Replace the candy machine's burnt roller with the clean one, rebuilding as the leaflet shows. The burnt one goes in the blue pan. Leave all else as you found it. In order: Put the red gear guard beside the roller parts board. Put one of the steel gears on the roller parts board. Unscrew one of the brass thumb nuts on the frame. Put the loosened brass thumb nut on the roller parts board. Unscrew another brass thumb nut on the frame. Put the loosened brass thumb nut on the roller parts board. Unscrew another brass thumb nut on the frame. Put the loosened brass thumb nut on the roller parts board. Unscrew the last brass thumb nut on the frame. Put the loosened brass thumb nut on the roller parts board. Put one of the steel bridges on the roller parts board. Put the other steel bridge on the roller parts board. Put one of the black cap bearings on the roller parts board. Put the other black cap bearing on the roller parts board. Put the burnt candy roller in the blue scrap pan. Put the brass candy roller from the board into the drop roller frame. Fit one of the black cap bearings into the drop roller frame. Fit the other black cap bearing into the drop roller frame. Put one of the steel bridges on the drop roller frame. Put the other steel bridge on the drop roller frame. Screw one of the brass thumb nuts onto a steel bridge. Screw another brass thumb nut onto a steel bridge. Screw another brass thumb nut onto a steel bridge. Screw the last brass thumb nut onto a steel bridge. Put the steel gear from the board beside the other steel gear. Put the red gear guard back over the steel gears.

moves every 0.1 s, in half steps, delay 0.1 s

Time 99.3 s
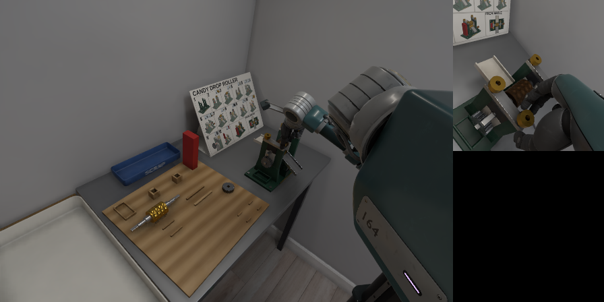C537 R567625437500600502535498594034t515523624i524573626m506572626r490540566l478539560e621597360

R447498503
R446500489i500496499m501494499
R465500465i500499500m501492498
R512498460m500496499e518494474
R544496473m500499500e534482462
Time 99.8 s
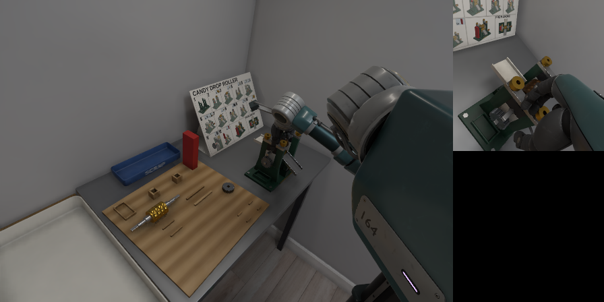C537 R558625433500600501535499594031t515523624i524570625m507569625r490540566l478539560e616600364

R544488489m499501501e528480477
R531480502m499506502
R521486531m499509503
R521494554m499507502
R517512542i500504501
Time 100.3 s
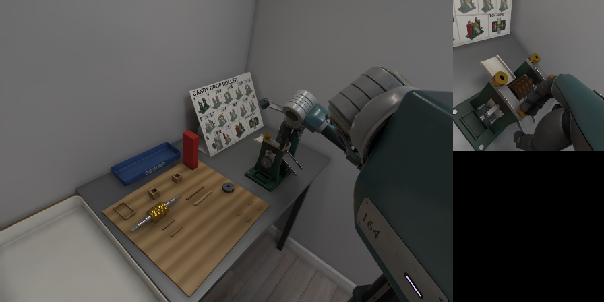C537 R566622434500600501535499594030t515523624i524567625m506569625r490540566l478539560e621596360

R506524517i500504500m500504501
R498520499i500501500m501499500
Rm501498499
hold
hold
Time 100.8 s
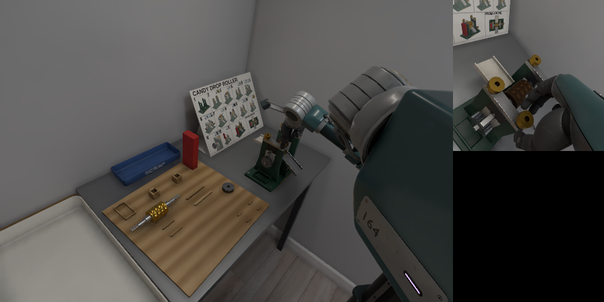C537 R567625439500600501535499594032t515523624i524570626m506570625r490540566l478539560e621596361

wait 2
R499500497500498500500t500502500i500497500m500497500
Rt500504500i500494500m500495500
R499498497500496500500t500504500m500495500
R498498499500494500500t500504500i500494500m500495500
R498498499500490500500t500504500i500494500m500495500
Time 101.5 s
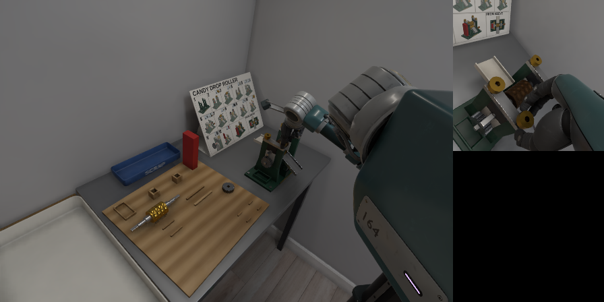C537 R567625439500600501533499594024t515527624i524565626m506566625r490540566l478539560e621596361

R498500496500482500500t499504500i500496500m500499500
R498500496500448500500t500502499i500498499m500499499e545454483
R499500495500412500500t500507498i499495498m500496498r500500498l501500498
R502498497500396500500t501511496i498493497m499492497r500500497l501500497
R502498497502400501500t501513496i498492497r500500497e554410495
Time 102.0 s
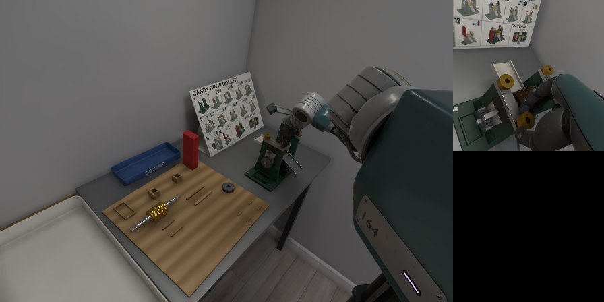C537 R567625439501600500499500600019t516529624i524562626m506564625r490540566l479539560e629587358

R501498498502406501500t500511497r500500497l501500497e531444500
R501498498502410501500t500511497r500500497e510478506
R501498498502410501500r500500497l500500498e497496517
R500498500500406500500i499493498r500500497l500500498e483516532
R500496500500402500500e461546542
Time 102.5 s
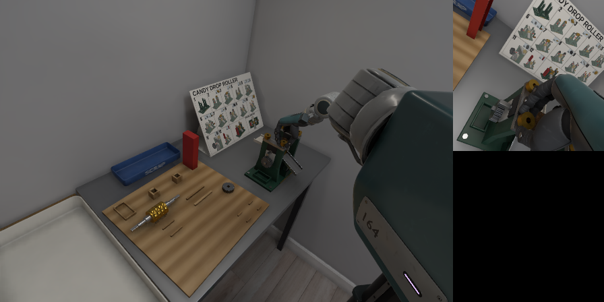C537 R568625439501600501421500562017t516530624i523562625m506563625r490540561l479539555e636576360

R500498500500394500500r500501497l500501498e440572555
R500498500500388500500e420576571
R497490501499414502500e429556565
R497478501499460502500r499501499l500501499e458530536
R496468495500502500500e485514505
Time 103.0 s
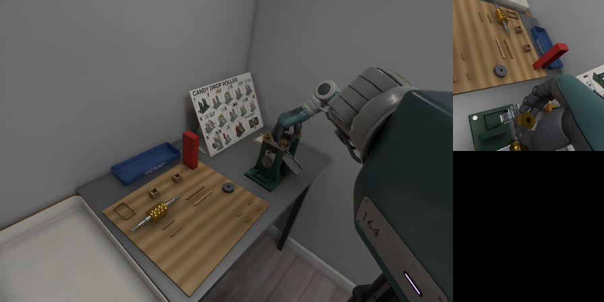C537 R568625439500600501401500490017t516530624i524562625m506563625r490541558l479540553e623589370

R492462486499526497500e500508488
R474466473498528499500t500512497r500501499l500501499
R448480458500522500500
R424498441500516500500
R410512428500516500500
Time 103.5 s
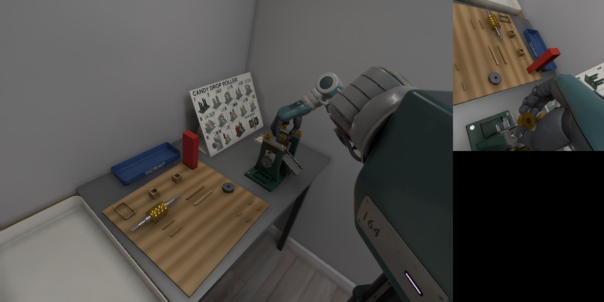C537 R563618435500600501400500502017t515530624i523561625m506563625r490542556l478542551e622592368

R415538428500514500500
R429572439500514500500
R448602455499516502500e475542444
R459618464499516502500
R465626470502514501500
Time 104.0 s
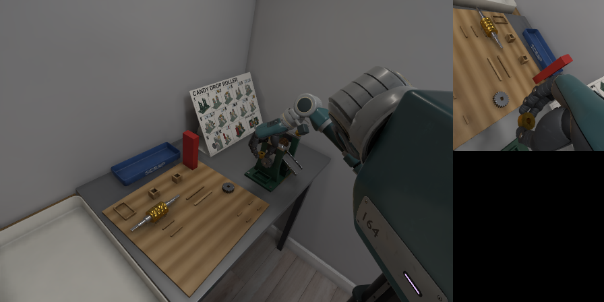C537 R544631420501600501401501515017t514530624i523561625m506563625r490542556l478542551e617602357

R466628471502514501500e482524459
R472620476500512500500e504502486
R484606484e506494501
R493582491503504499500e505492512
R498558496502502501500e505494512
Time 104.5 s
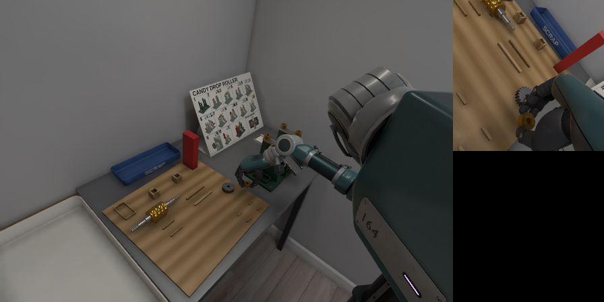C537 R537661414501600500403501525017t514530624i523561625m506563625r490542556l478542551e613607349

R501532498e503498511
hold
hold
hold
hold
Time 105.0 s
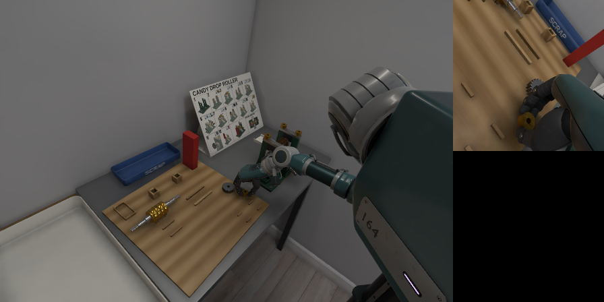C537 R537669414500600501403500526017t514530624i523561625m506563625r490542556l478542551e614606350

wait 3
R498498499t501509498i499496499m500495498r500501500
Rt500503500i500499500m500499500r500501500
R498496499t500499500i500501500m500501500r500499500
R498494499t500499500i500501500m500501500r500499500
R499478497t500498500i500502500m500502500
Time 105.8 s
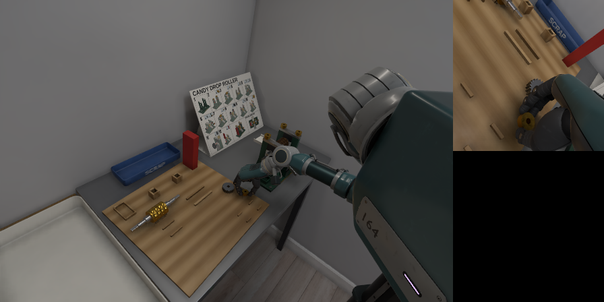C537 R537669414500600501404500526020t514528624i524562625m506564626r490542556l478542551e614606350

R501458498501502498500t500498500i500503500m500502500
R503432502501508498500t500494500i500508500m500506500r500500502l500499501
R506416506500520500500t501495500r500500504l501498503
R513404513500540500500i500505500r500499503l501498506e527476497
R522398518500558500500m501502500r500499506e537462504
